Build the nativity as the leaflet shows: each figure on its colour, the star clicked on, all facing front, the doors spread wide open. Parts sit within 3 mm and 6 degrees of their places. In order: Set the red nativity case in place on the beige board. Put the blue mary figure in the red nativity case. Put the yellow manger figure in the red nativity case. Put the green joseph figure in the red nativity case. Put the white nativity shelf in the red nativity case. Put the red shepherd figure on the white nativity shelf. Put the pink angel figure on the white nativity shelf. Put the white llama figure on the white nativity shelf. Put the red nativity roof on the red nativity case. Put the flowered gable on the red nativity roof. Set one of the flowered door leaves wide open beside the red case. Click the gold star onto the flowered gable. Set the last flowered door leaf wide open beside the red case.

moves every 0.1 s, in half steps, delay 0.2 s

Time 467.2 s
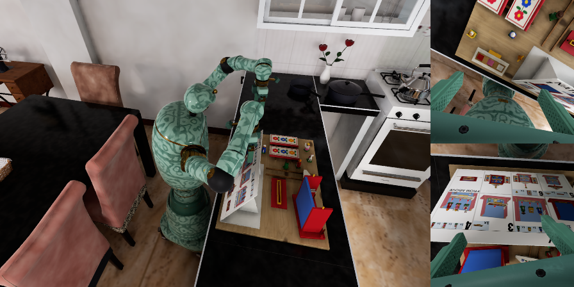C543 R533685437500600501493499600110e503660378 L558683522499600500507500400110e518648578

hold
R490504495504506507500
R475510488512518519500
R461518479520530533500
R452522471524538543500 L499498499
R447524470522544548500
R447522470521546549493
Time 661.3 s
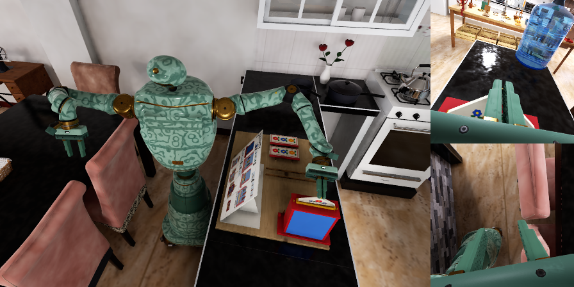C543 R351680428498594467400500507046e313651503 L600694381478530407402497522004e587645493

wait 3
L499500499500502497500
L499502499499502496500
L499502499499502496500
L497502497497500497500
L497500497496500498500
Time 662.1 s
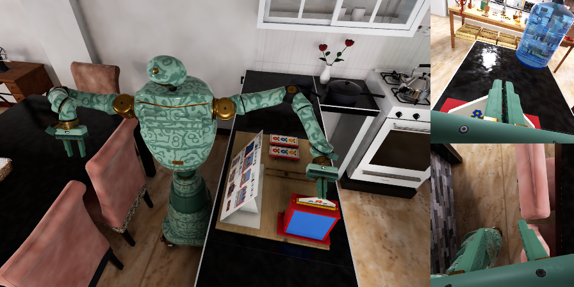C543 R351680428498594467400501507046e313651503 L600694381478530407403499523004e587646492

L499498501491500503500
L501496507487500504500
L503496509483500505500
L504498510481500504500
L502498511483500502500
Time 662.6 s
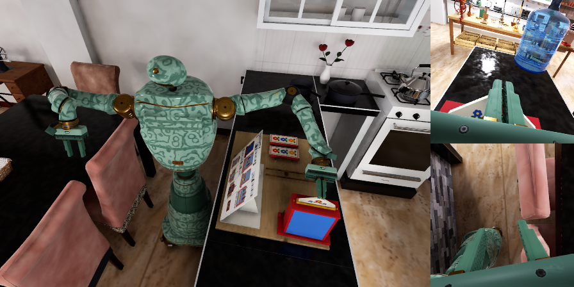C543 R351680428498594467400501507046e313651503 L600694381477521405403499523004e588649494

L501500510484500504500
L501500510484500504500
L502500511484500504500
L504500510484500504500
L504502510487500504500
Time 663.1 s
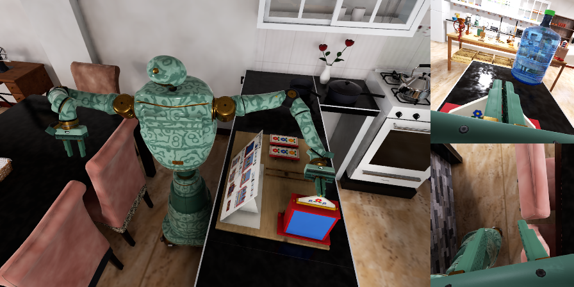C543 R351680428498594467400501507046e313651503 L600693384477506403403500523004e588654495

L501506507491500503500
L498510504
L499508501
L500506500
hold
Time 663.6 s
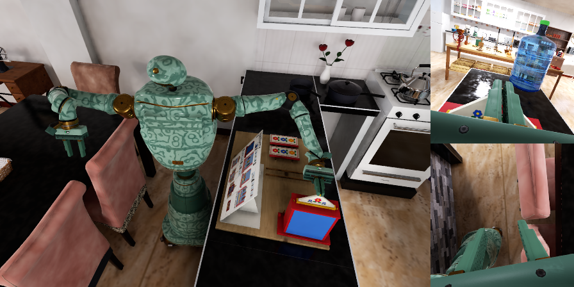C543 R351680428498594467400500507046e313651503 L601695386477499403403500523004e589656495

hold
L500500500500500500500
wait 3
L500500500500500500514
hold
hold
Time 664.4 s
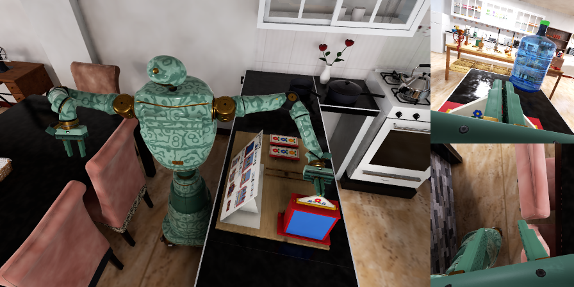C543 R351680428498594467400500507046e313651503 L601695386477499403403500523018e589656494

hold
L501498504
L504502519
L506504538503500500500
L506508560505496506500
L507514578511492512500
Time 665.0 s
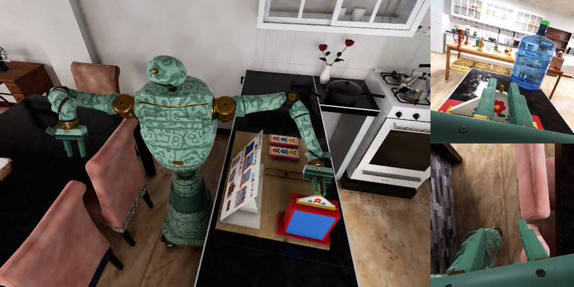C543 R351680428498594467400500507046e313651503 L601696389477499403403499523018e588655497

L503526598518486519500
L500536612524482526503
L498542619529478531500
L497546620531474531512e461450566
L497550620533470530500
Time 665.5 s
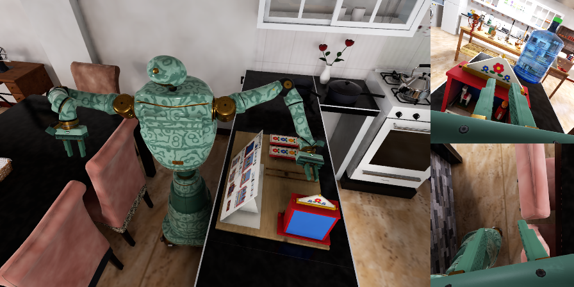C543 R351680428498594467400500507046e313651503 L602703415490514401403478507021e582643513

L497554620533470527513
L498558619534468525500
L498562619534466525513
L498566619536464524500
L500568617536464521513e488462484
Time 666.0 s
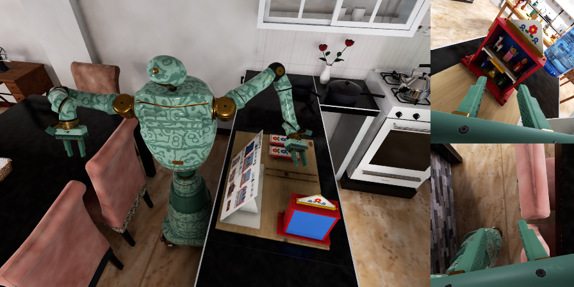C543 R351680428498594467400500507046e313651503 L602717447512542410414459469059e572631524

L500572617539462518500e504464458
L500574617540460517512e516476447
L501574616539460516500e517492460
L503572615539460513513
L503566609538462511500e523514465
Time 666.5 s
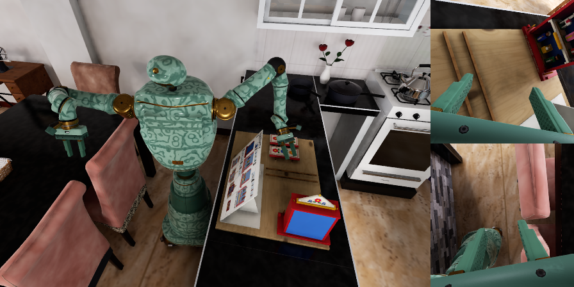C543 R351680428498594467400500507046e313651503 L602735478530572437439464429084e572625517

L500560603535464508511e531520454
L501558600535464506500e538530441
L502554599535464506500e541540429
L503542585531470504500e535538432
L502530564523478501500e526536449
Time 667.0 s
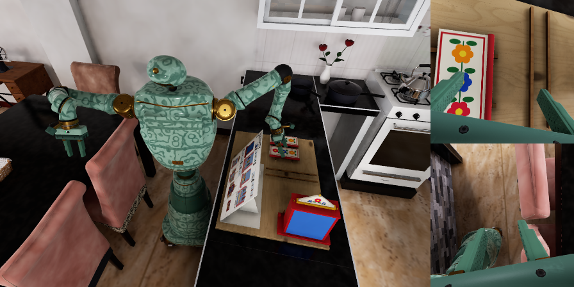C543 R351680428498594467400501507046e313651503 L602750505539588474469486406108e580631505

L500518535511488500500
L500506511506496500500
hold
hold
L510512496e508516488
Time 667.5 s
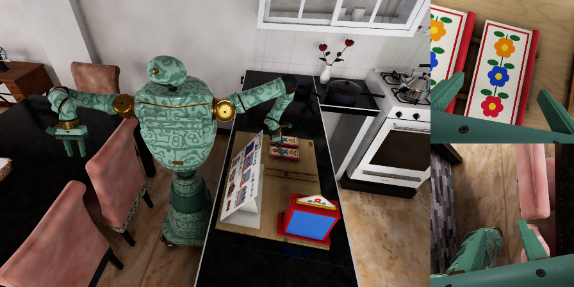C543 R351680428498594467400500507046e313651503 L602754514541591488479497402108e584636498

L519524494e514530474
L523534492e517540468
L520536492e515542472
L513526496e511534476
L507516499e506522483
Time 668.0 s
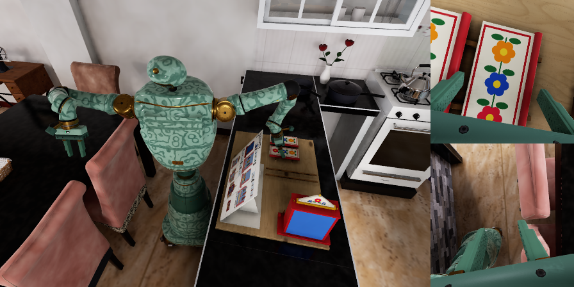C543 R351680428498594467400501507046e313651503 L606761513541591488479497402108e587643493

L503508500e503512489
Le502506493
hold
L501500501
hold
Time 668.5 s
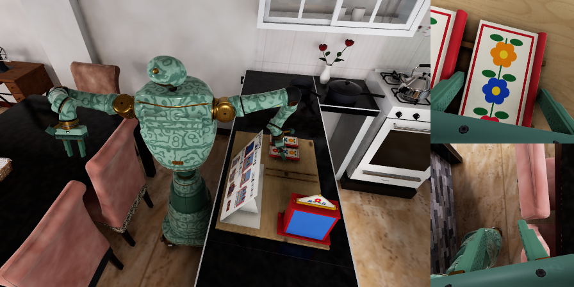C543 R351680428498594467400500507046e313651503 L607763512541591488479497402108e588647490

L500500500500498500478
hold
hold
hold
L500490500
L500476500
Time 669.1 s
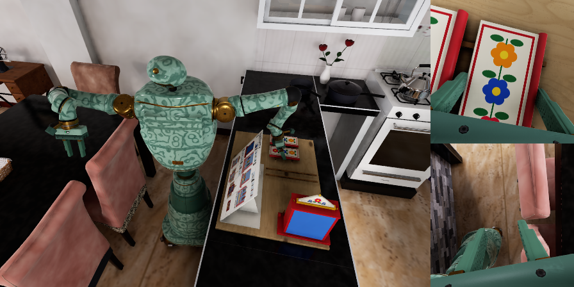C543 R351680428498594467400500507046e313651503 L607763512541591489480497402098e588647490

L500468500
L500468500
L500474500
hold
hold
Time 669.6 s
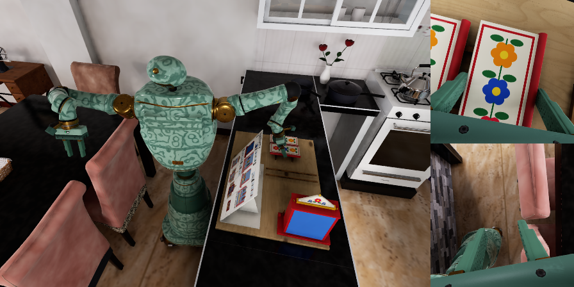C543 R351680428498594467400500507046e313651503 L607756512541591489480497402098e586640491

hold
L505488470493486504500
L511474435484470506500
L509460407477456513500
L505450391471450519500
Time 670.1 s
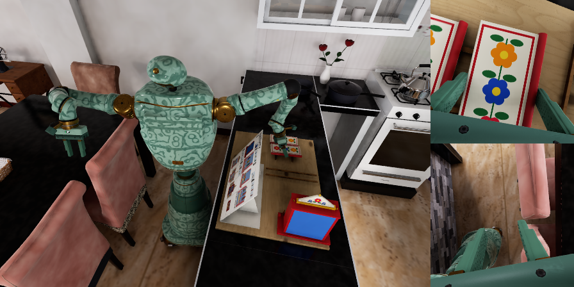C543 R351680428498594467400500507046e313651503 L608754506540591488491491401098e584635491

L493442387467448523500
L481438389464448528500
L464440391462452533500
L450446393460456537500
L440454394460458540500
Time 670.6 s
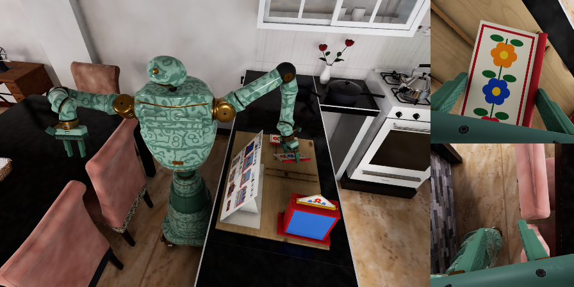C543 R351680428498594467400500507046e313651502 L605740477527594478541468415098e574618497

L436460396459462544500
L433466396457466545500
L432472397456470546500
L432476397456474549500
L432480397454478551500
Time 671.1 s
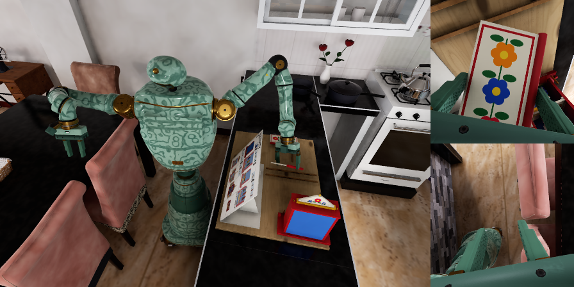C543 R351680428498594467400501507046e313651503 L589730450504586450579466448098e572622515

L436482399454480551500
L437484403454484548500
L443486409457488545500
L448490417462490538500
L460498428474494527500
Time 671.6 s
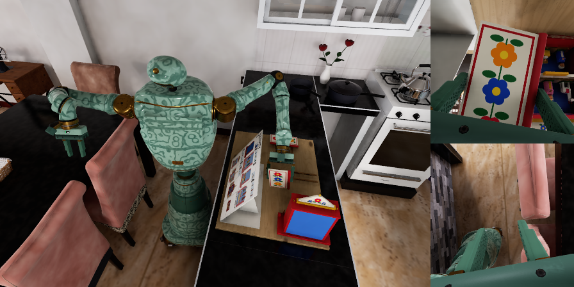C543 R351680428498594467400501507046e313651503 L572725424483557420596490473098e577652527

L473508438485498516500
L483514453493500507500
L490514468
L494506484
hold
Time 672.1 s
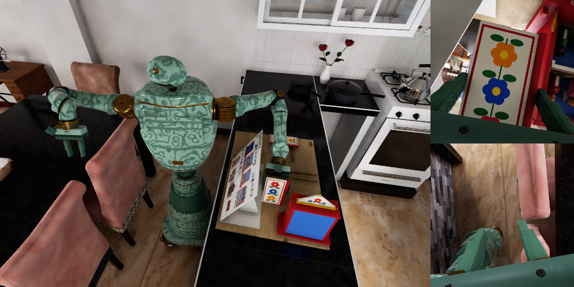C543 R351680428498594467400501507046e313651503 L565727409478542412597500476098e580670522

hold
hold
L514502495
L526502490
L526506487
L520508489e508500485
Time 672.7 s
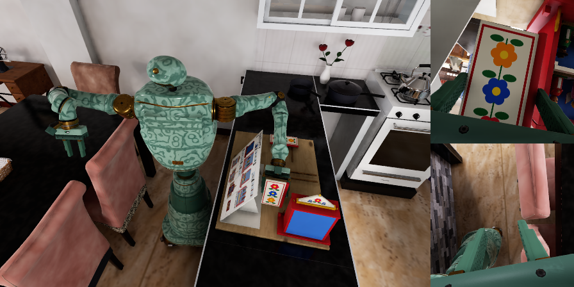C543 R351680428498594467400501507046e313651503 L567728408478543412597500476098e581671520

L512506495e505496493
Le503496494
hold
hold
hold
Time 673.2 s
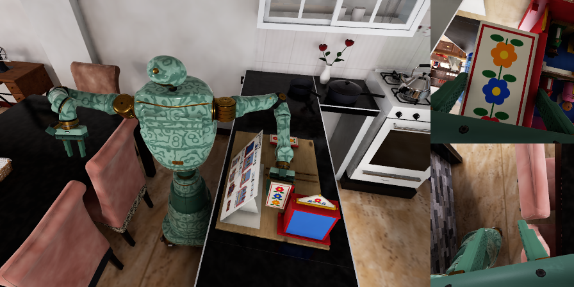C543 R351680428498594467400500507046e313651503 L570729406478543412597500476098e582671518

L501500501500502500500
L500500503501504499500
L498500504501508499500e499498499
L500504503
L500508503501504501500
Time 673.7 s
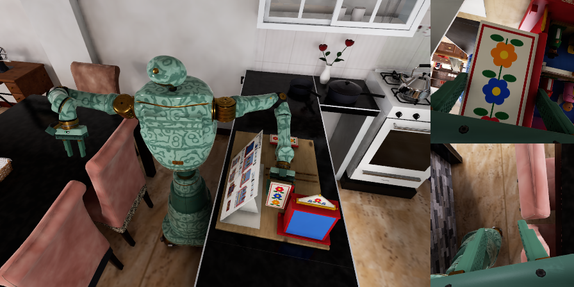C543 R351680428498594467400501507046e313651503 L570729407476543413596499473098e582670518

L500510500
L500512500500500500500
L500510500
L500510503
L501510501
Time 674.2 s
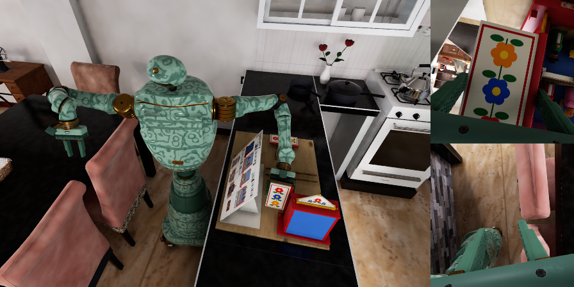C543 R351680428498594467400500507046e313651503 L570732407474543414596500471098e582673517

L501512501
L501510501
L500510503
L500512503
L501512501
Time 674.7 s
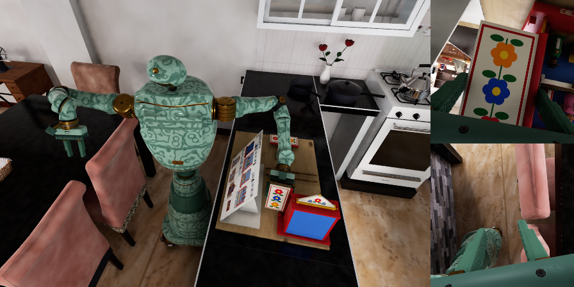C543 R351680428498594467400501507046e313651503 L570735407474543414596500471098e582675517

L500510500
L500510500
L500510503
L500510503
L500510500500498500500
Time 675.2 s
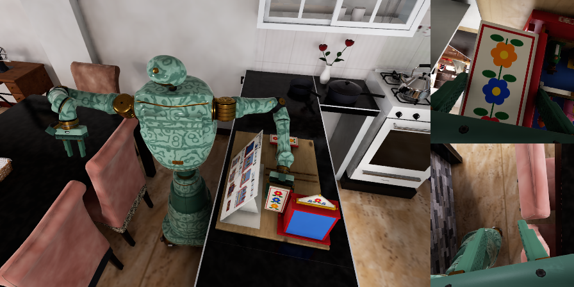C543 R351680428498594467400500507046e313651503 L570738407474543414596500471098e582677517

L500510500501496501500
L500510500501494501500
L500510500501494499500
L500510500
L500508503
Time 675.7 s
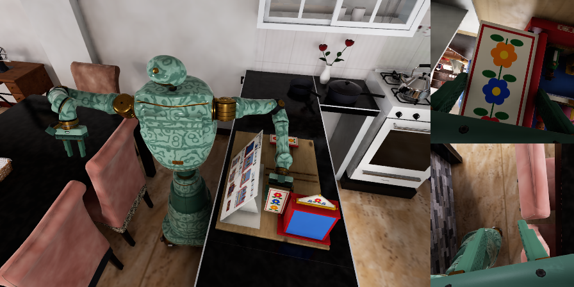C543 R351680428498594467400500507046e313651503 L570740406477543413597500475098e581680517

L500506503
hold
L500500500500500500500
L501500501501500501500
hold
hold
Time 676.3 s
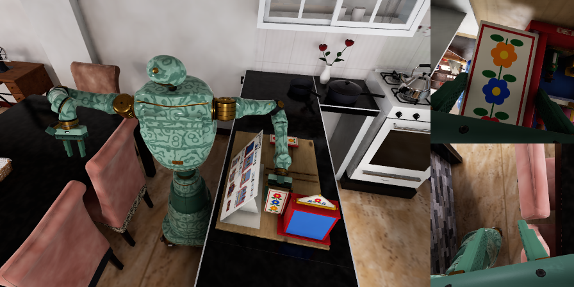C543 R351680428498594467400501507046e313651503 L570741406478543413597499475098e581681517

hold
hold
L501500501500500500510
L501500501501500501500
hold
hold
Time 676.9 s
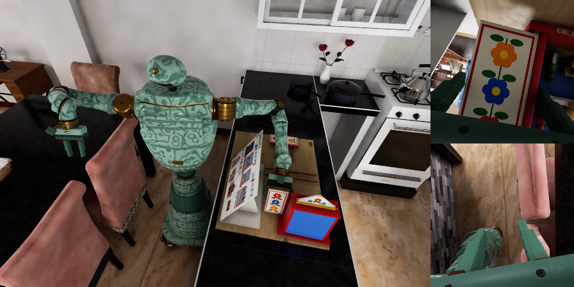C543 R351680428498594467400500507046e313651503 L570741407477543413597500475108e581681517

L499498501
L502492514
L507486529
L514480547503498500500
L519478564504496502500
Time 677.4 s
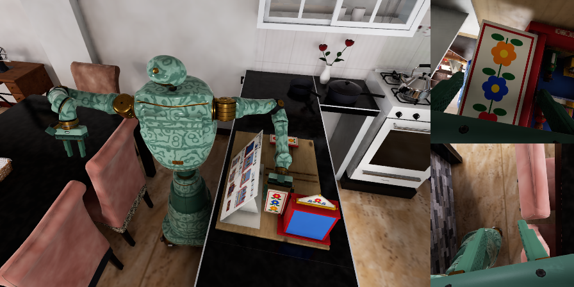C543 R351680428498594467400500507046e313651503 L571740409477544413597500475108e580679520

L528480586511492503500
L536484606517488506500
L541488618522486506500
L542488622524484508500
L541490623525482507500
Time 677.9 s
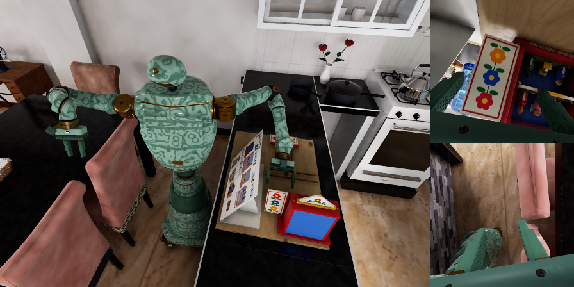C543 R351680428498594467400500507046e313651503 L579735433483554417598506484108e573662535

L539490625527482505500
L535492626530482505500e461408514
L532494629531480504500e475392485
L528496630532480503500e488382454
L525500633535478503500e495390436
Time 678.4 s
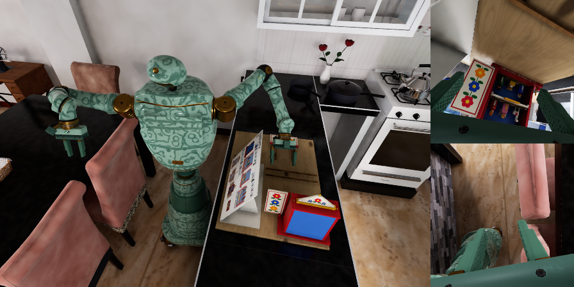C543 R351680428498594467400500507046e313651503 L589732466493572431599512503108e562638541

L518504634538474500500e497408432
L509506636544472497500e495426436
L499510637550470495500e496442443
L491512634554468494500e496458452
L488512626555464492500e500472462
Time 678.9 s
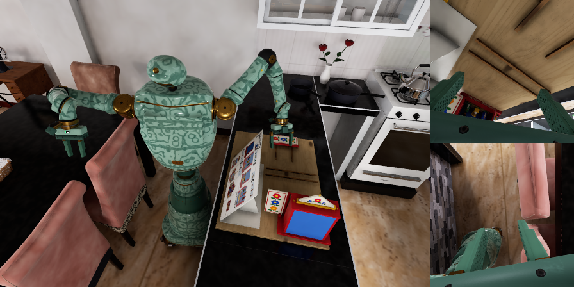C543 R351680428498594467400500507046e313651503 L592733502507592462595505530108e561615525

L491510617557462494500
L502506610558460495500
L516500602557460494500
L536492598554462494500
L550486595550462495500
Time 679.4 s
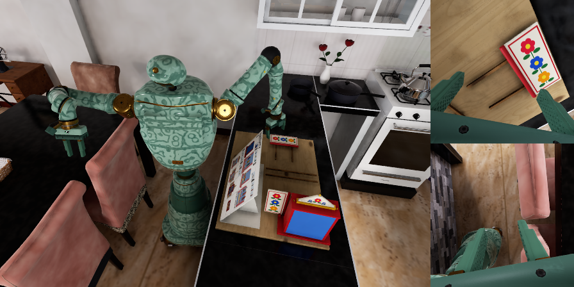C543 R351680428498594467400501507046e313651503 L592734532517597516580477556108e565611512

L561482586541466494500
L564480575533472494500
L568480570524476491500
L574480573517478489500
L579482579509480483500e532582487
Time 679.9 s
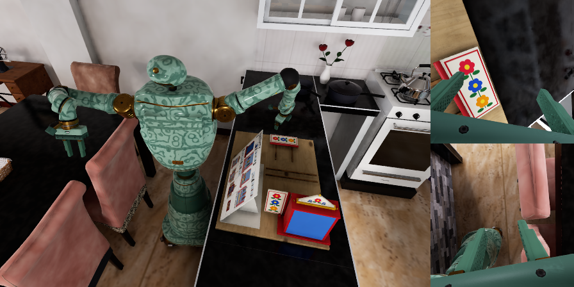C543 R351680428498594467400501507046e313651503 L608729554513585552560452564108e581628482

L578484584501482477500e526572525
L564492575490486471500e518556543
L544500560481492468500e516562537
L525510542476496465500e515588519
L514512533473500465500
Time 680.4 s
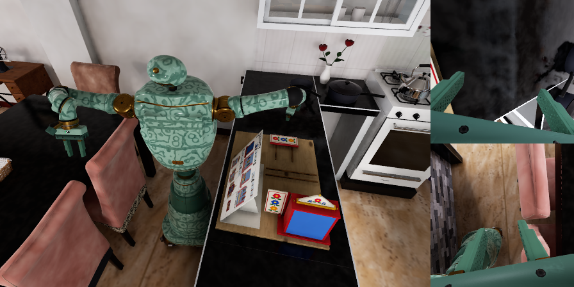C543 R351680428498594467400501507046e313651503 L625726573521583551539445574108e588647486

L503514527472502464500
L492516521469504463500
L481518518466502463500e490578551
L473522515462502462500e484566562
L464524511459502462500e479556571
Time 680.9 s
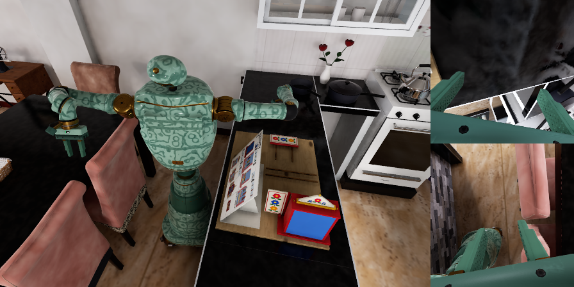C543 R351680428498594467400501507046e313651503 L625730580547584527524458588108e588673494

L457526510456504462500e472554578
L453526508452502460500e463554586
L449526507451502459500e452562586
L453522505456502464500
L465516503466502475500
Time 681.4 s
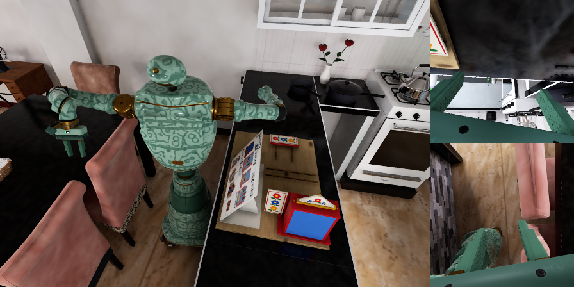C543 R351680428498594467400501507046e313651503 L614736583575566495516489598108e580687514

L480510499481502485500
L493506498492500494500
hold
hold
hold
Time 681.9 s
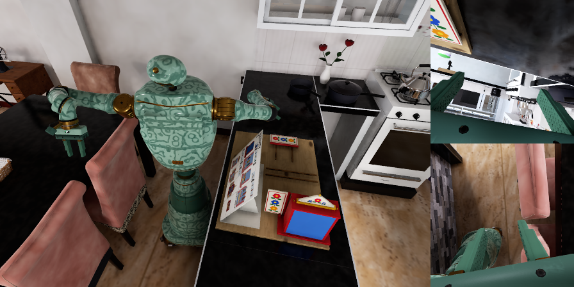C543 R351680428498594467400500507046e313651503 L609738583582555485516503599108e574693521

B501500500
L499500499 B503500499
B505499499
B506499499
B507499499
B509499498
B510499498
